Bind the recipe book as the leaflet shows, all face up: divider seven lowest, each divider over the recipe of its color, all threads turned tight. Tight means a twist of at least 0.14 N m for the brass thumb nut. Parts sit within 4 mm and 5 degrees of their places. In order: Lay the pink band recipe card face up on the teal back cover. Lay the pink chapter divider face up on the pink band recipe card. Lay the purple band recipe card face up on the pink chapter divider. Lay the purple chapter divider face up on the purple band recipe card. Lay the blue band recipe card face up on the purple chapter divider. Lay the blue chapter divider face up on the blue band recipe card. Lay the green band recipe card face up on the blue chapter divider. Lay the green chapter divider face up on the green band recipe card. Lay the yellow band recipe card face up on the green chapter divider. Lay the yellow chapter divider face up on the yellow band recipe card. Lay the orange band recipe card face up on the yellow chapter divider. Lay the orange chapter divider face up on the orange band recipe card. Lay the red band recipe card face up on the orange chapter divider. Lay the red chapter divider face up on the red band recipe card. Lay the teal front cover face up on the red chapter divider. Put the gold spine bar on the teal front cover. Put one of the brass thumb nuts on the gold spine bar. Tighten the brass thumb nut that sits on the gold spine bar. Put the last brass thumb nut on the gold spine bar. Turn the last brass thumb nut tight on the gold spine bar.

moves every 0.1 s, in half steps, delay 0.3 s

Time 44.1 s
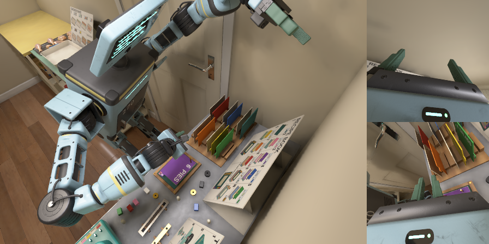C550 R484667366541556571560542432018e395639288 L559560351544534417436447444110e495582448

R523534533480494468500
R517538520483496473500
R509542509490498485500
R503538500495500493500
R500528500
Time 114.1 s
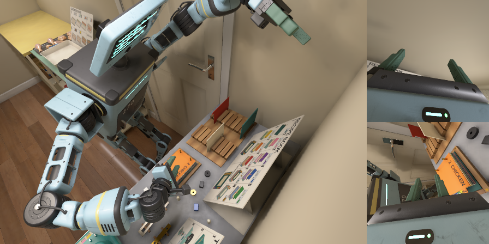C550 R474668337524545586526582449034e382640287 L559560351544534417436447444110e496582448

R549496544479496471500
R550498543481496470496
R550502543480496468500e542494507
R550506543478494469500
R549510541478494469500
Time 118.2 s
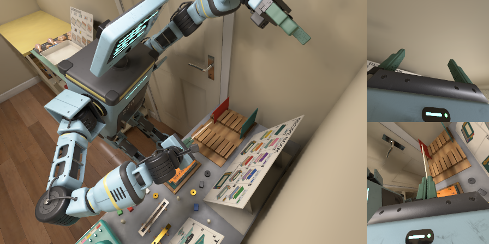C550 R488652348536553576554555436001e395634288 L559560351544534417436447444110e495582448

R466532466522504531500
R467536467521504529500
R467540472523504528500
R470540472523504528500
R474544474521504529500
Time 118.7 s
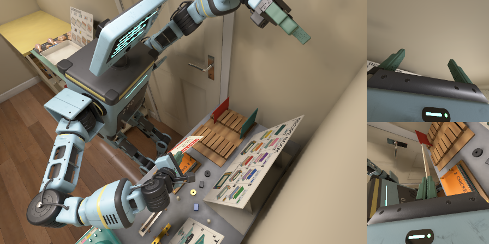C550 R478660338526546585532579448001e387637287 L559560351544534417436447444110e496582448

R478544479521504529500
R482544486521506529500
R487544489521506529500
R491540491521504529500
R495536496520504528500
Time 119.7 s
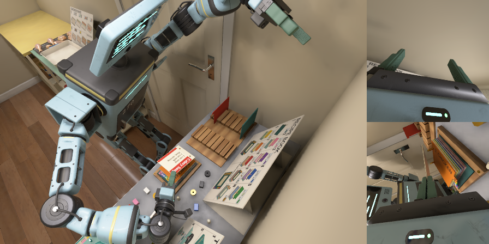C550 R469682329515522596483597481001e387648288 L559560351544534417436447444110e496582448

R500506500498502501500
R502512499e502494499
R500516500497500502500
R500514500497500502500
hold
R500504500
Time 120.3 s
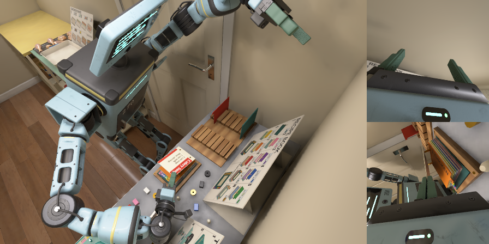C550 R469684329516523596482596480001e388648289 L559560351544534417436447444110e496582448

hold
hold
R500500500498500501536
hold
R500498500500500500500
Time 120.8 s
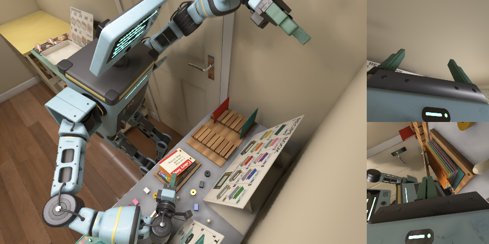C550 R469686329516524596481596479001e388648289 L559560351544534417436447444110e496582448

hold
R500500500
hold
R499500498500500500520
R489500491
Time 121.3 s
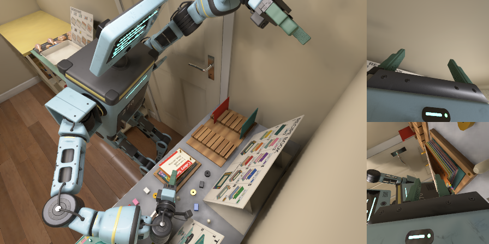C550 R469686329516525596480596479037e388648289 L559560351544534417436447444110e496582448

R476500483
R460498475
R456490472499500498495
R478464496491498487500
R508438529483496476495
R531434554479494471500
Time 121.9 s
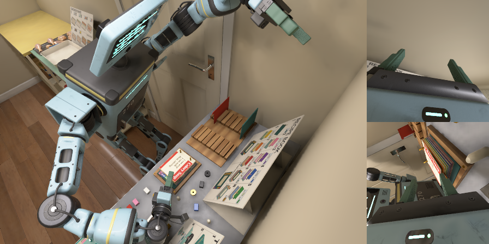C550 R464686326516525596480596478057e384647288 L559560351544534417436447444110e496582448

R543448567479494471495
R551462574479494471500
R552470576478494469495e536488499
R553476578480494468500e544488500
R554480579481496470495
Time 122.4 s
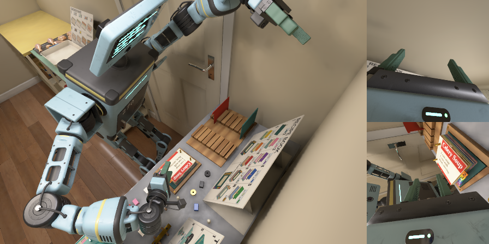C550 R467673334518535592501593464042e380642287 L559560351544534417436447444110e496582448

R557484580479496471500
R557488580478496469495
R557492580478494469500
R558494581479494471495
R560496580479496471500e573476519
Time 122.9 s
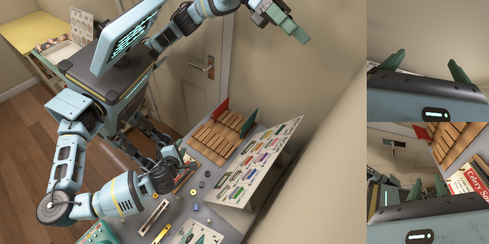C550 R481666356525546585529580448032e393640288 L559560351544534417436447444110e495582448

R558498579478496469496
R558502579478496469500
R560506580478496469500
R561510579479496471500
R560514578479496471500
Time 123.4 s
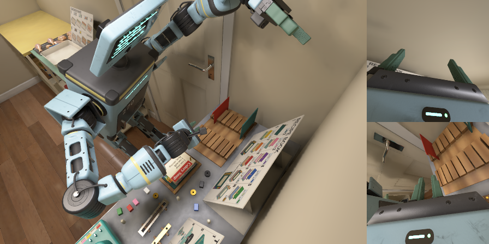C550 R497665378535554576552556436018e413635293 L559560351544534417436447444110e495582448

R558522574478496469500
R554528569478496469500
R548540557478496469500
R540546543479496471500
R525550524486498480500e524534527
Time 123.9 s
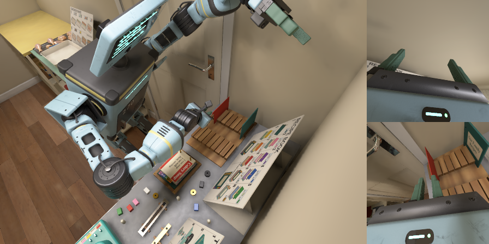C550 R513667400548556567567525431018e435629306 L559560351544534417436447444110e495582448

R512548506493500490500e509538513
R504538499e502528503
R500526497
hold
hold
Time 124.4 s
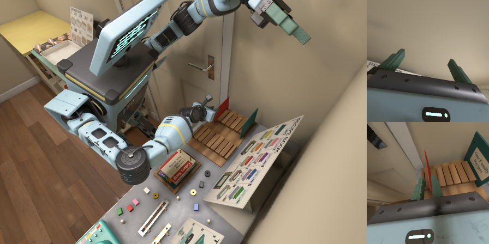C550 R521679410557555561573500432018e444634316 L559560351544534417436447444110e496582448

R500502500500500500500
hold
R502500499500500500482
R500500500
R500500500
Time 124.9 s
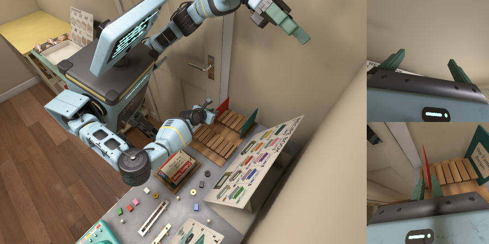C550 R521682410558555561573500431018e444637316 L559560351544534417436447444110e495582448

hold
R500496500
R500470500
R500440500
R500416500e500436500
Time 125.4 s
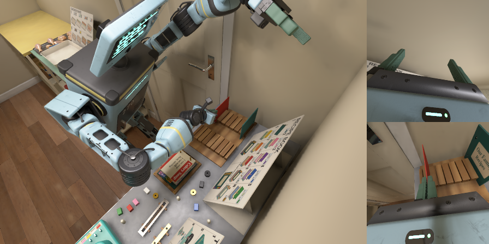C550 R521682410558555561573500431002e444637316 L559560351544534417436447444110e495582448

R500402500e494422499
R496398498501500502500e488422496
R492406489503500505500
R474432467512502516500
R458454441519504526500
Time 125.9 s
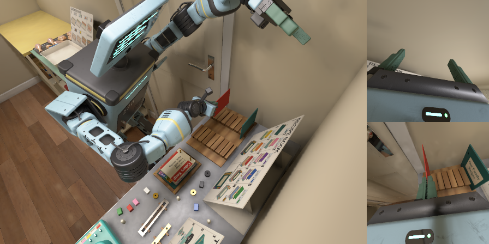C550 R521665410558555561573500431002e444624316 L559560351544534417436447444110e495582448

R448474427523504528500
R445488423523504528500
R445498423522504531500
R447502422522504531500
R448508419521504529500
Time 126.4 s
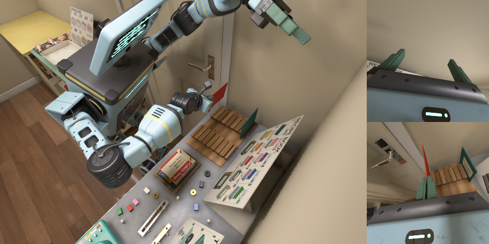C550 R513648399550556566569520431002e433618306 L559560351544534417436447444110e496582449

R448512419521504529500
R449514421522504531500
R449516421522506531500e430526474
R449520421522506531500e431522478
R450524423522504531500e437524484
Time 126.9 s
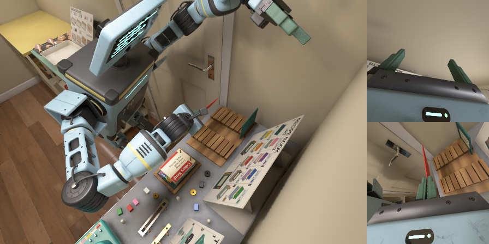C550 R499648377538554575556551435002e414628294 L559560351544534417436447444110e496582449

R453528423522504531500e442522487
R453532423522504531500
R454536425521504529500
R455538426521504529500
R457546430521504529500
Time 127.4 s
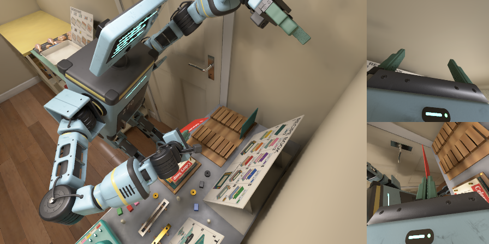C550 R485654356527546584535577446002e396634288 L559560351544534417436447444110e496582448

R461550435522504531500
R466556446522504531500
R474562457521506529500
R485564472521506529500
R491560484520504528500e518520504
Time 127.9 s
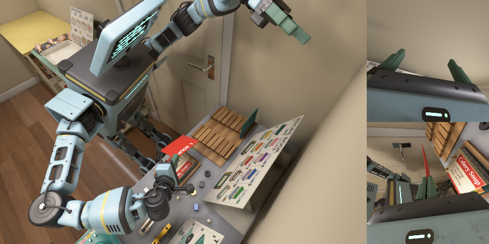C550 R473665337520535592509592463002e386640287 L559560351544534417436447444110e495582448

R495546493514502520500
R499532498507502510500
R500518500
R500504500
hold
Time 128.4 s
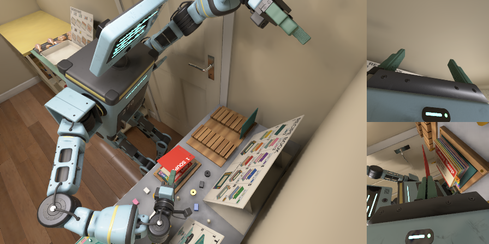C550 R469680329516522596484597480002e387646288 L559560350544534417436447444110e496582448

hold
R500504500498500501500
R500510500
R500516500497500502500
R500518500497500502500
hold
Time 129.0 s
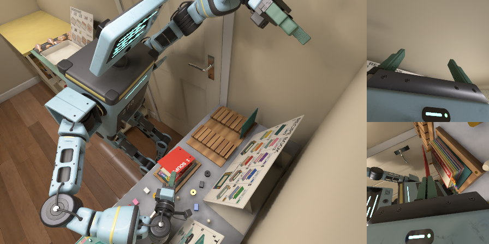C550 R469683329516522596482596481002e387647288 L559560351544534417436447444110e496582448

R500504500498500501500
hold
hold
R500500500500500500530
hold
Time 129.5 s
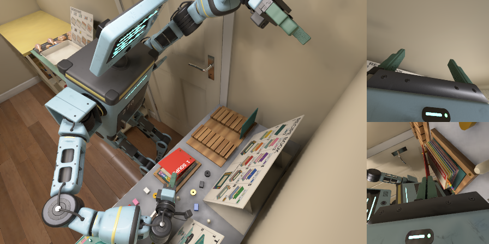C550 R469686329516524596481596479002e388648289 L559560351544534417436447444110e496582448

hold
hold
hold
hold
R494500495500500500520
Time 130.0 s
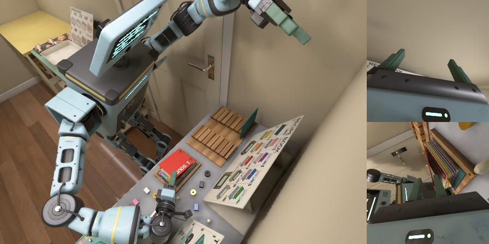C550 R469686329516524596481596479032e388648289 L559560351544534417436447444110e496582448

R481500487
R467498477
R455496471
R469478480495498493496
R502448503488496479500
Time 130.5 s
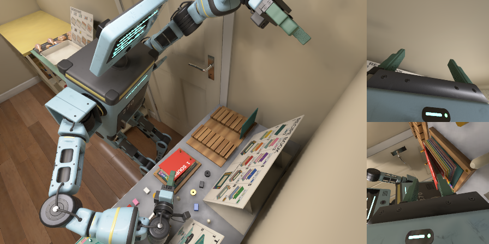C550 R466686328516524596481596479052e387648288 L559560351544534417436447444110e496582448

R537432525482496471492
R561440540480496468500
R572454547480496468496
R578466550480498468500e550490501
R580472551480498468495e557488504
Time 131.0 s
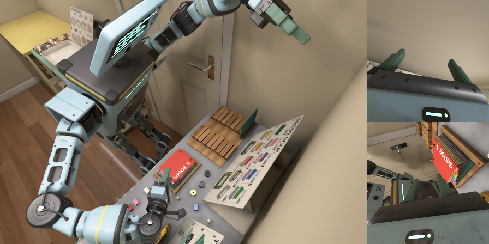C550 R466675328518531593496595469043e381643287 L559560351544534417436447444110e496582448

R582476552480496468500e563488506
R584480553481496470496e564496511
R584486553481498470500e566498514
R584488553480498468496
R584490553480498468500
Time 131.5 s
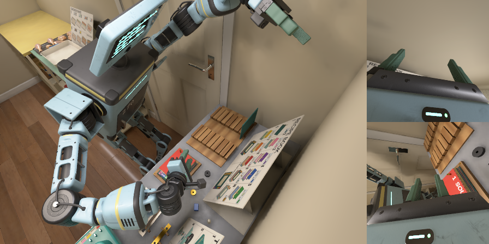C550 R488666342526542587526584452030e395640288 L559560351544534417436447444110e496582448

R586490552480498468495
R586496552480498468500
R587500553480498468497
R587502553480498468500
R584504553480498468500
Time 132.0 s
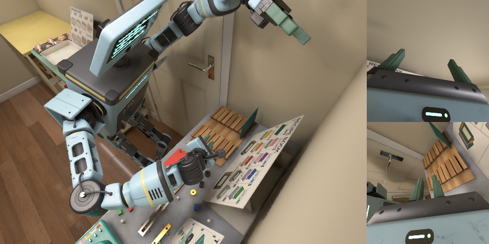C550 R511663357537548580550562439021e414640294 L559560351544534417436447444110e496582448

R584510553480498468500e565496547
R585516550480498468500
R582522550480498468500
R573534544478498469500
R560544536478498469500
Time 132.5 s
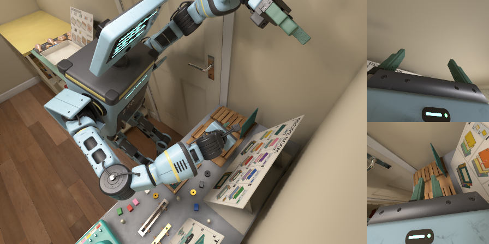C550 R534664372549549572566532432018e433639305 L559560351544534417436447444110e496582448

R542550524484498474500
R521552512491500484500
R508544501495500493500
R502530499
R499516498
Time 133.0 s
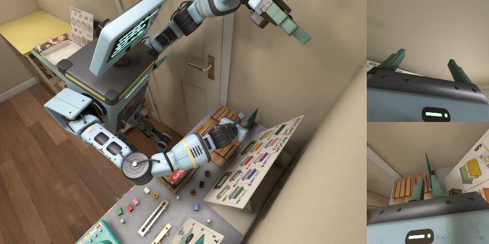C550 R550674382560547565573502432018e445645318 L559560351544534417436447444110e496582448

hold
R500502500
hold
hold
R500500500500500500482
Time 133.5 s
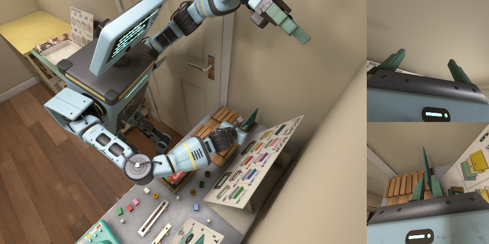C550 R550680382560547564573500432018e445649320 L559560351544534417436447444110e496582448

hold
hold
hold
R500484500
R500454500
R500424500
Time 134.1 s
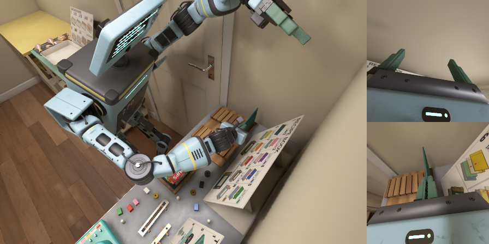C550 R550680382560547564573500432003e445649320 L559560351544534417436447444110e496582448

R500406500
R500398500
R500394500
R485408489506502505500e488444484
R457436467514502517500
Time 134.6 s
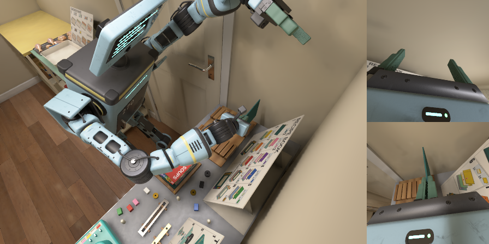C550 R550662382560547564573500432003e445641318 L559560351544534417436447444110e496582449

R434462452521502527500
R422480445524504530500
R419494445524504530500
R417504446524502530500
R417510446524502530500
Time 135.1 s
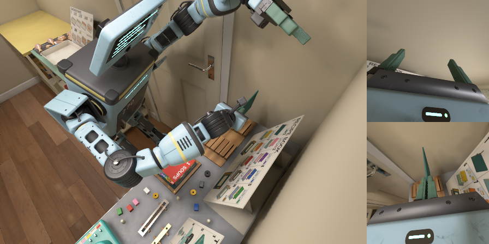C550 R540644374555547568570518431003e440629311 L559560351544534417436447444110e496582449

R417514446524504530500
R417518446522504531500
R418522448522502531500e430514467
R420522449524502530500e430516471
R420526449524502530500e428520475
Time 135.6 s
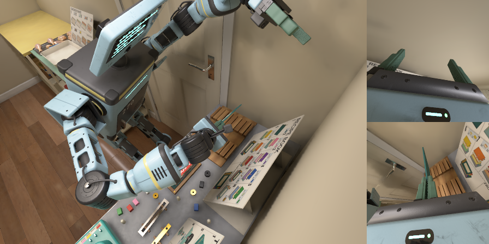C550 R518645359545546576558550436003e422632297 L559560351544534417436447444110e496582449

R420530449524502530500e426520479
R421534448524504530500e431514483
R424540451524504530500e432516487
R425542453524502530500
R429546455524502530500
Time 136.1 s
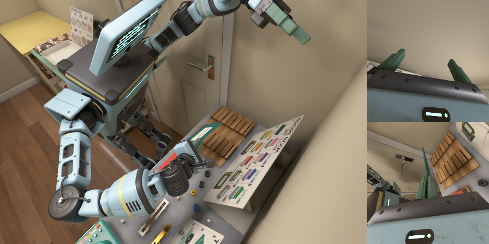C550 R496652345536540584538576448003e402636290 L559560351544534417436447444110e496582449

R431552455522504531500
R438558461521504529500
R448562468523502528500
R462566478524502530500
R478566486524504530500
